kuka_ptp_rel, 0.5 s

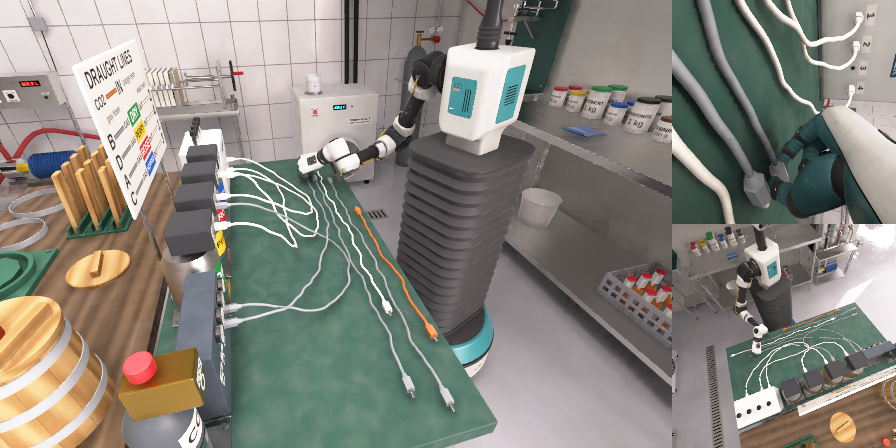R joints -12 29 106 -26 -72 20, 343 -507 814, -22 -66 -72, 95 -32 0, 4, tips 15 34 124, 17 61 125, 6 44 70, -10 40 62, -21 40 56. Torso joints 344. Base. Camera 1005 629 1444, -49 -67 -56, -81 59 -1

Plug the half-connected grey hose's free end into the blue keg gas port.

PTP_REL {A1 0.19, A2 2.71, A3 5.00, A4 3.26, A5 -4.13, A6 -2.38}
GRIP(0.0)
SET_thumb({thumb_x 0.2, thumb_y 4.2, thumb_z -2.8})
SET_index({index_x 1.1, index_y -4.5, index_z -3.0})
SET_middle({middle_x 0.1, middle_y 0.2, middle_z -5.5})
SET_ring({ring_x -0.4, ring_y 0.3, ring_z -3.9})
SET_little({little_x -0.5, little_y 0.8, little_z -2.5})
